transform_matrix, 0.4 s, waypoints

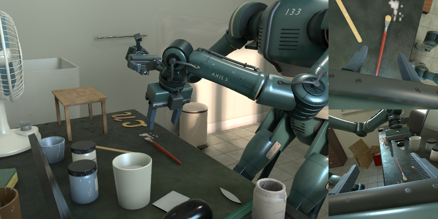R 476 -182 200, 0 99 -12, 100 1 8, 110. L 552 49 91, 3 -40 -91, -100 -6 0, 65. Camera 878 790 367, -39 -87 -28, -91 41 -2
right matrix: -0.079 0.997 0.004 0.476 0.117 0.005 0.993 -0.182 0.990 0.079 -0.117 0.200; gripper: 0.110
left matrix: 0.057 -0.998 0.029 0.552 -0.912 -0.064 -0.405 0.049 0.406 -0.003 -0.914 0.091; gripper: 0.065

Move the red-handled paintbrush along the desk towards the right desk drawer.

left matrix: 0.057 -0.998 0.028 0.551 -0.912 -0.064 -0.406 0.057 0.406 -0.002 -0.914 0.123; gripper: 0.080
